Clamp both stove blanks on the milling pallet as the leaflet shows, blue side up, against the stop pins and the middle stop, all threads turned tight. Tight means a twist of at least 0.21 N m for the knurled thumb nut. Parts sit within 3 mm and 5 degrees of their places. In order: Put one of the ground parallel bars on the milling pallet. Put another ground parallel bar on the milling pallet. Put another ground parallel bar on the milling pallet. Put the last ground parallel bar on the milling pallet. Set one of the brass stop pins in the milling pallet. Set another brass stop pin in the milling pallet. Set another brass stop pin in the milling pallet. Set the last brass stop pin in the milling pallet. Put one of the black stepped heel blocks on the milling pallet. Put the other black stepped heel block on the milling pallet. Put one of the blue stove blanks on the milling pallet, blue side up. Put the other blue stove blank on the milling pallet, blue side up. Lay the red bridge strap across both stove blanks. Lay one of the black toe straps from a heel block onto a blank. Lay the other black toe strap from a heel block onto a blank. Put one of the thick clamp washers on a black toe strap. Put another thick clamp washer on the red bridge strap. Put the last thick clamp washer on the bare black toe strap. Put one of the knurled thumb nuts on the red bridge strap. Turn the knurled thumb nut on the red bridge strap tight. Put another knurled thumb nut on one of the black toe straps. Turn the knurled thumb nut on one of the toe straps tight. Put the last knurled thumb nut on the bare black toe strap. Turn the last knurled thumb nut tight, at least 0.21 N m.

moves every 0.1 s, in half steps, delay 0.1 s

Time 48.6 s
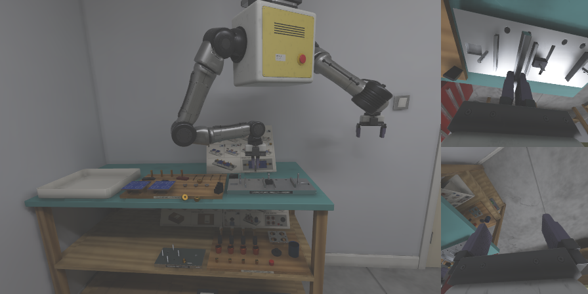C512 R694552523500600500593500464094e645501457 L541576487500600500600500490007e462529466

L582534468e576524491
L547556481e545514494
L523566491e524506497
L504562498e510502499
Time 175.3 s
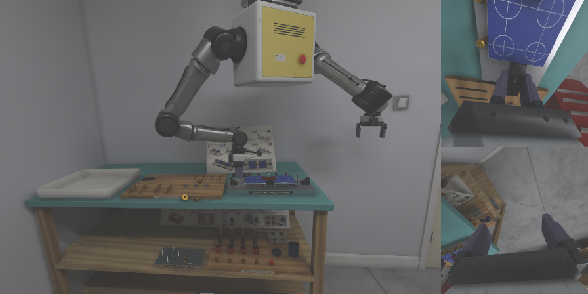C512 R694552523500600500593500464094e645501458 L518587492500600500490500400026e443518471

L500510500
L500510500
L500510500
L500510500
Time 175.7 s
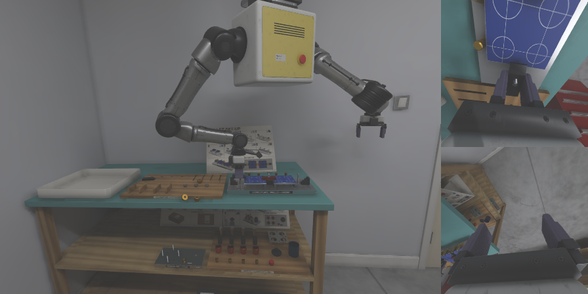C512 R694552523500600500593500464094e645501458 L518589492500600500490500400026e443518471

L500510500
L500510500
L500508500
hold
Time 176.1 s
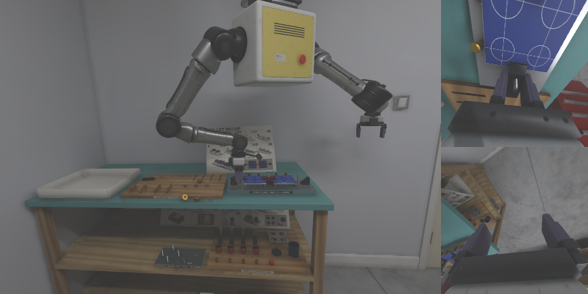C512 R694552523500600500593500464094e645501458 L518591492500600500490500400026e444518471

hold
L500500500
hold
hold
hold
L500500500500500500510
L500500500500500500509
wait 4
